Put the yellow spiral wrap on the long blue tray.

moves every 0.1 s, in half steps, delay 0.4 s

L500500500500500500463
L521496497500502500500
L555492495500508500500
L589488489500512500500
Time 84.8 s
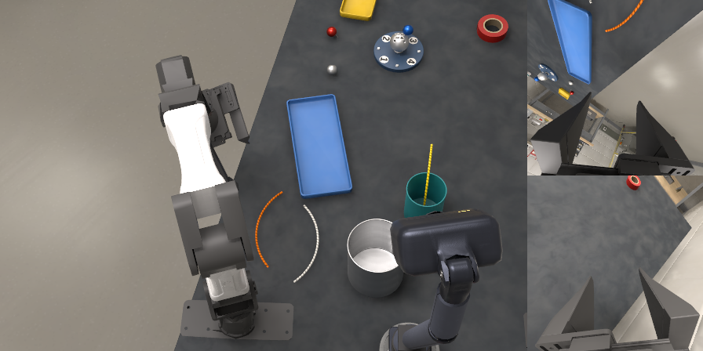C559 R615841447487576564566458562075 L455841462520589541408531478075

L612486485502514499500
L622482483502514499500
L624480484502514499500
L627478485502514499500
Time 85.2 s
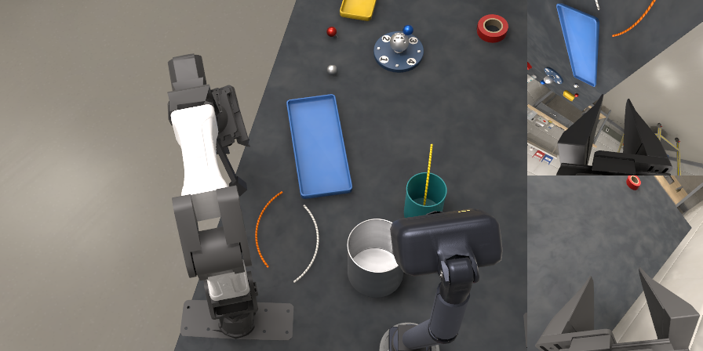C559 R615841447487576564566458562075 L464840461523589540407532482038

L628478487502514499500
L628478487502514499500
L625480486502514499500
L624482484502514499500
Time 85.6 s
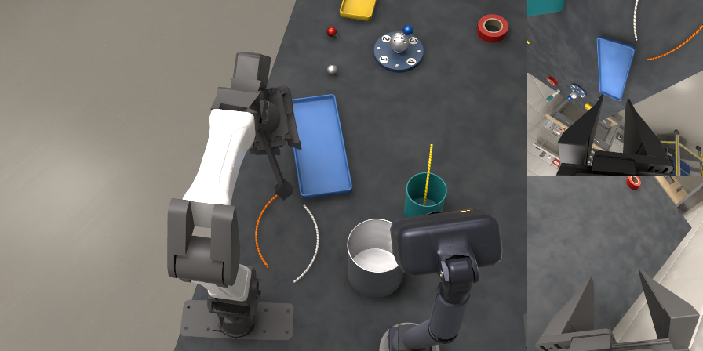C559 R615841447487576564566458562075 L487836458527588538406532493038

L625482486502514499500
L626484487502514499500
L625490490502516499500
L613512498500516500500
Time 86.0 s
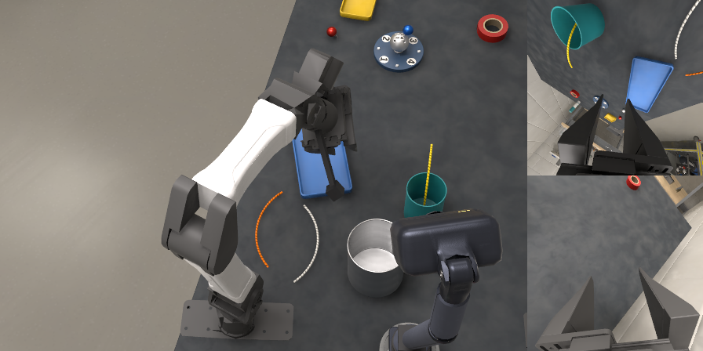C559 R615841447487576564566458562075 L511833455532588535406533503038

L594538508500514500500
L562542512
L533526509501504497500
hold
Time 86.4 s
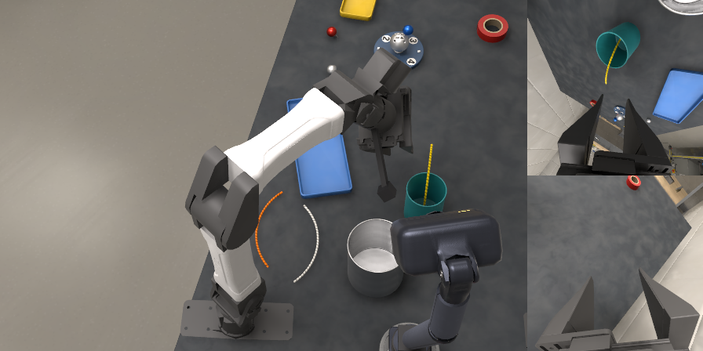C559 R615841447487576564566458562075 L534831453536588532407533513038

hold
L501506502500500500500
L504520509496498502500
L507538516494496505500
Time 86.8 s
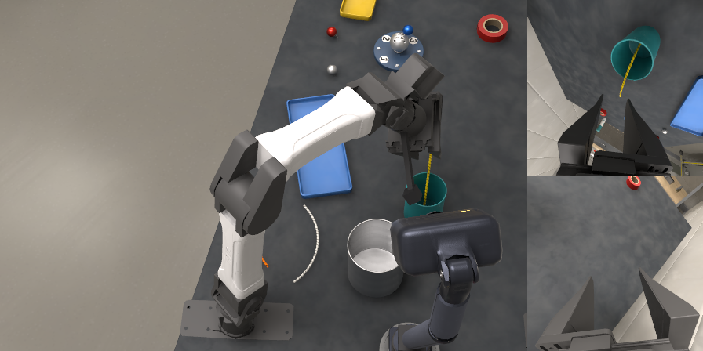C559 R615841447487576564566458562075 L542836454538587531407534517038

L507548521494494505500
L508548523495494502500
L509544520496496500500
L507538516
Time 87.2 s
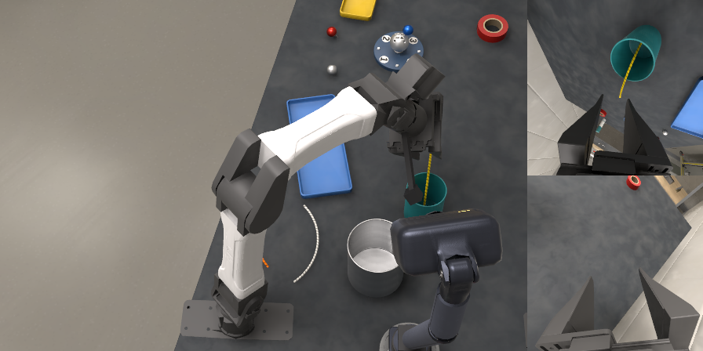C559 R615841447487576564566458562075 L542840456536589530407532515038

L505524511
L502510505500500500500
hold
L503502501
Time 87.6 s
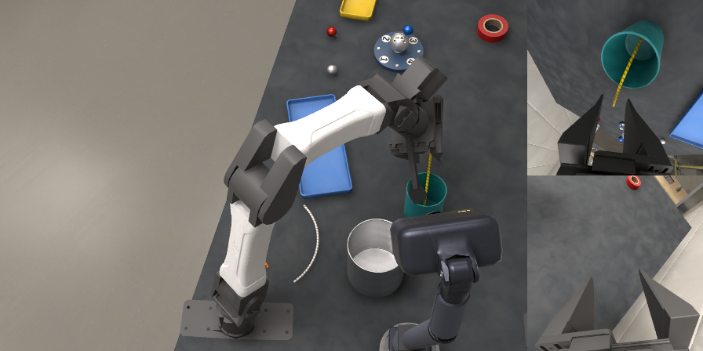C559 R615841447487576564566458562075 L543848459534590528406531512038

L503502501500500500462
hold
hold
hold
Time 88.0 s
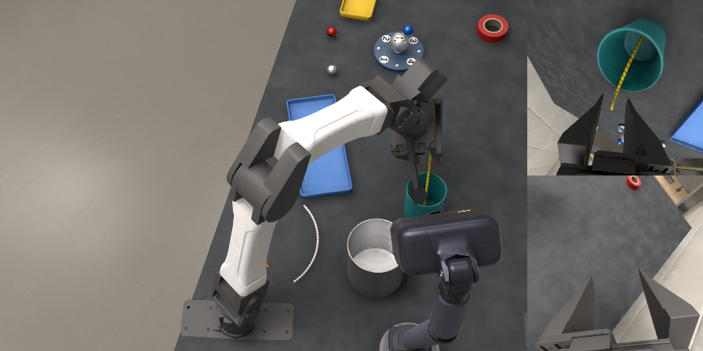C559 R615841447487576564566458562075 L543849459533590528406531512038

L502496504
L503476507
L504450509
L503428512
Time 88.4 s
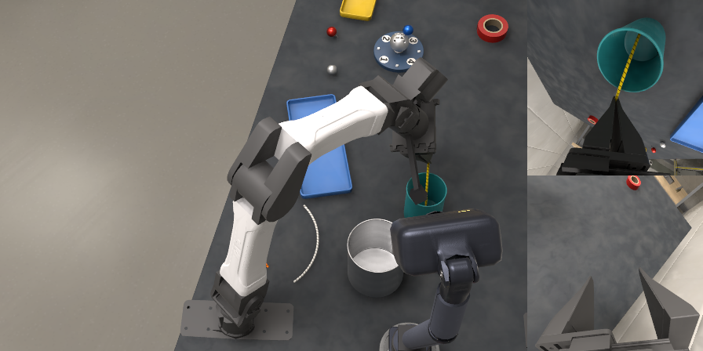C559 R615841447487576564566458562075 L543849459533590528406531512002

L502416514
L502410514
L501410513
L500418509
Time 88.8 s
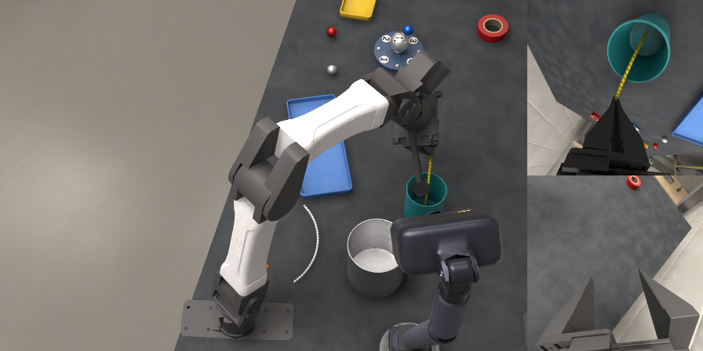C559 R615841447487576564566458562075 L544841461534590528406532512002

L501428506
L502456504
hold
L500496500
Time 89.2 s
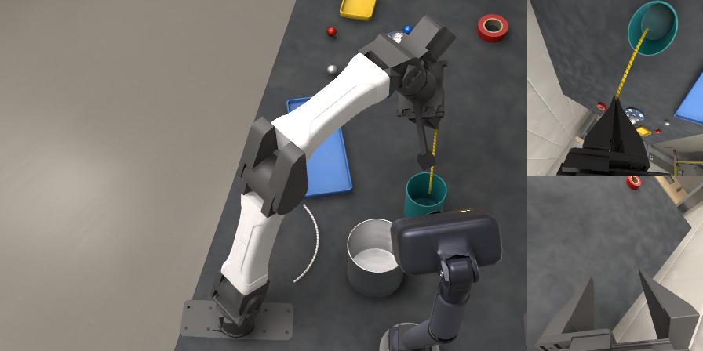C559 R615841447487576564566458562075 L545824464534590528406532512002

L499502498
hold
hold
L474512510498496501500
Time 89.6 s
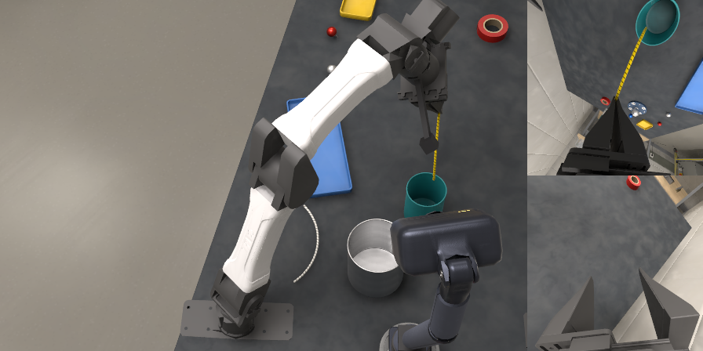C559 R615841447487576564566458562075 L545818465534590529406532512002

L445520520499492503500
L422526531500488504500
L411528536500486504500
L398532541499482507500
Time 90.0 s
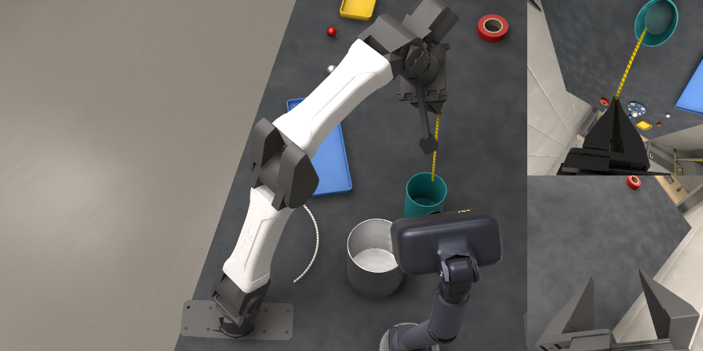C559 R615841447487576564566458562075 L544819465533590528406531511002

L391536545499482507500
L386540544499480507500
L384540543501480506500
L387540542501482506500
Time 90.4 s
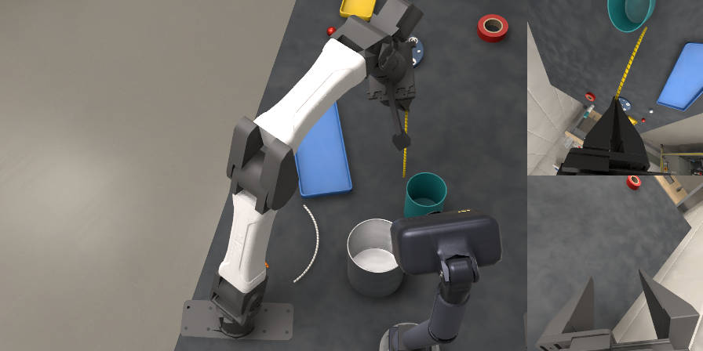C559 R615841447487576564566458562075 L528824472527591531404528501001

L390546543501482506500
L415566540500486504500
L446588540499490503500
L469602544
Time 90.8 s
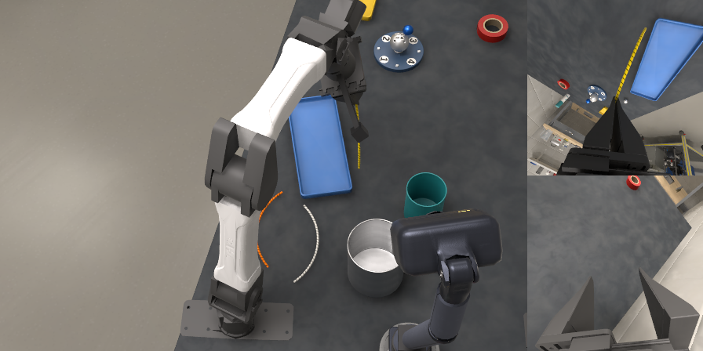C559 R615841447487576564566458562075 L506832481518592534404523488001

L483606549
L491596543500500500500
L497582532
L499566518
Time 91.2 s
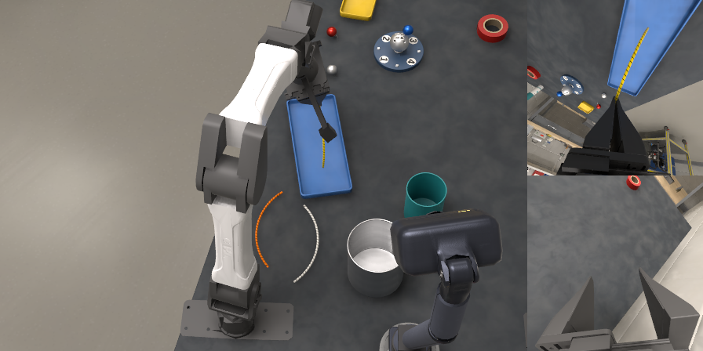C559 R615841447487576564566458562075 L494847489513593535404521480001

L500552511
L502532504
L501516502
hold
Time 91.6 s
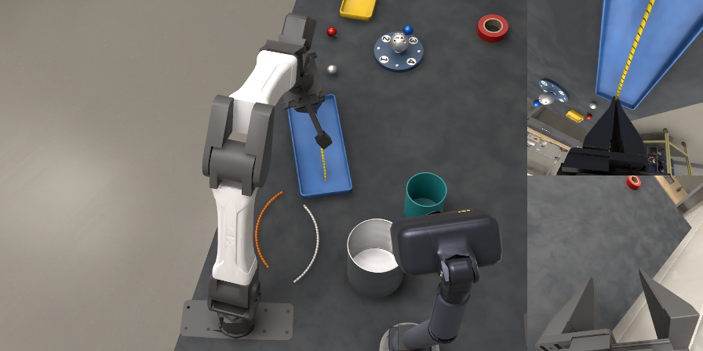C559 R615841447487576564566458562075 L493863495513593535404521479001

hold
L502502499500502500532
hold
hold
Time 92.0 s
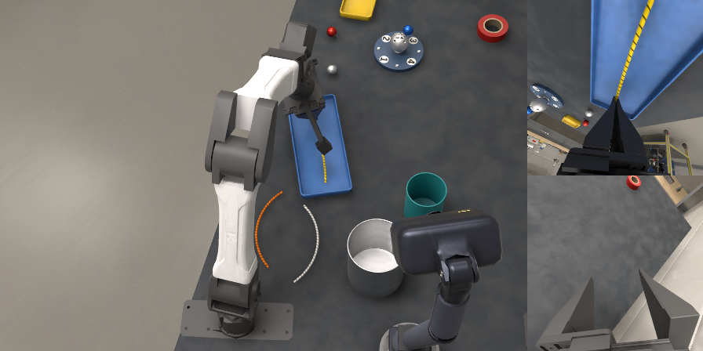C559 R615841447487576564566458562075 L493867496513593535404521479001

hold
L500498500
L499470494
L498436486
L495402478
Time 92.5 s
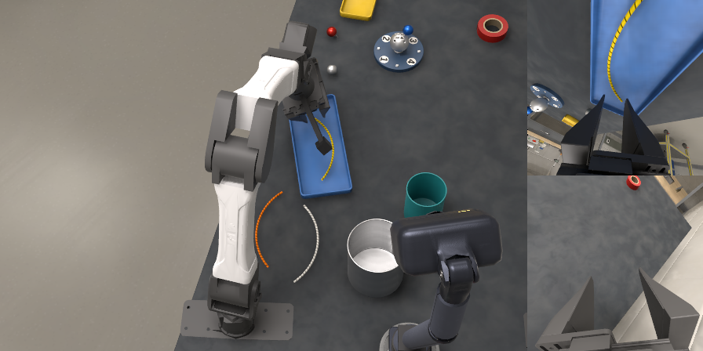C559 R615841447487576564566458562075 L493867496513593535404521479033

L493388475
L491390471
L490402472
L493434479
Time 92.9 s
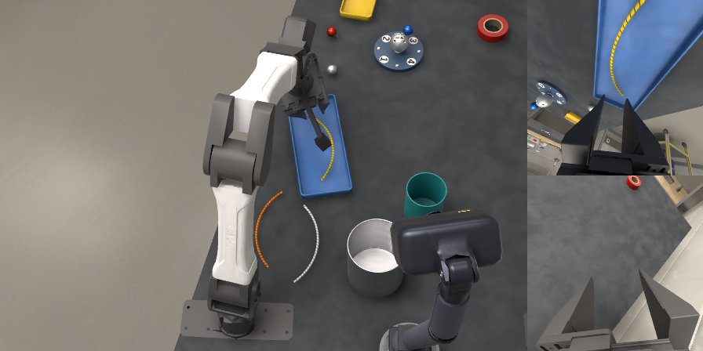C559 R615841447487576564566458562075 L492857494513593535404521480033

hold
hold
hold
hold
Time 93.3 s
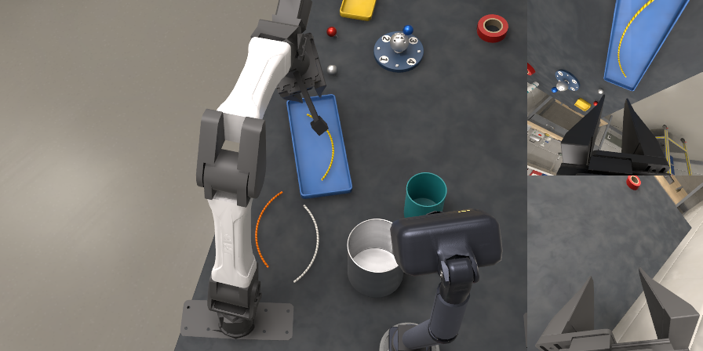C559 R615841447487576564566458562075 L491839490513593535404521480033

hold
hold
hold
hold
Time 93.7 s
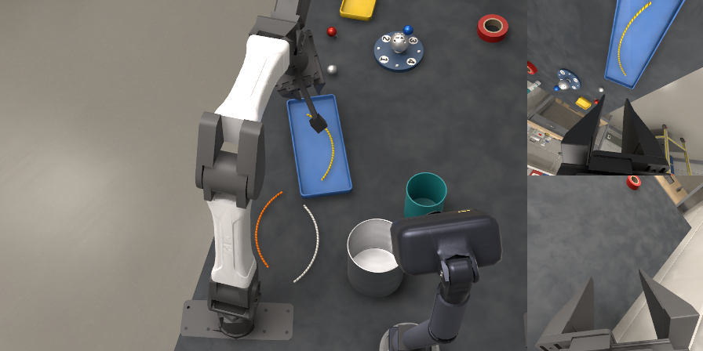C559 R615841447487576564566458562075 L490839489513593535404521479033

hold
hold
hold
hold
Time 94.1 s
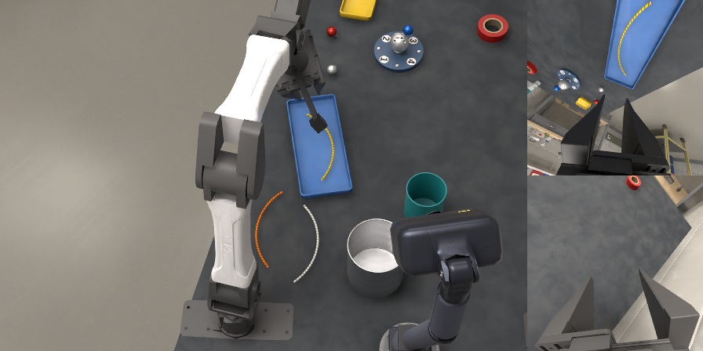C559 R615841447487576564566458562075 L490839489513593535404521479033

done
